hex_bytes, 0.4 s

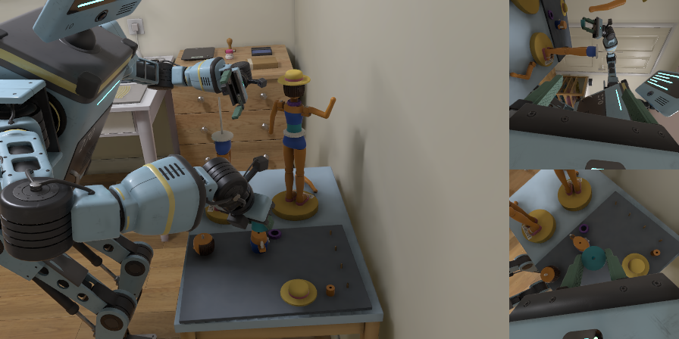R -18 590 821, 29 80 52, 88 -1 -48, 40. L -100 498 1342, -15 6 -99, -22 -97 -3, 110. Base. Camera 741, -2 49 87, 100 5 0

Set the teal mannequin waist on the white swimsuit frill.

B5771F4E77FB7FA824A87800800800800800800000800800800
